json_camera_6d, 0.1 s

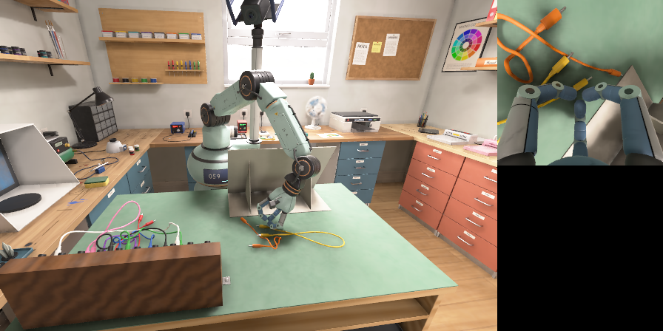R 66 204 806, -47 79 39, -34 -57 75, 11, tips 0 -14 131, 11 6 130, -12 7 130. Base. Camera 1339, 1 -93 -38
{"arm": {"position": [0.066, 0.204, 0.806], "rotation": [-0.815, -0.222, -0.535, -0.338, -0.569, 0.750], "gripper": 0.011, "thumb": [0.000, -0.014, 0.131], "index": [0.011, 0.006, 0.130], "middle": [-0.012, 0.007, 0.130]}, "base": [0.000, 0.000, 0.000]}

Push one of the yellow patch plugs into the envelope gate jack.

{"arm": {"position": [0.060, 0.215, 0.810], "rotation": [-0.816, -0.222, -0.535, -0.338, -0.567, 0.751], "gripper": 0.006, "thumb": [0.000, -0.014, 0.132], "index": [0.011, 0.006, 0.131], "middle": [-0.011, 0.007, 0.131]}, "base": [0.000, 0.000, 0.000]}
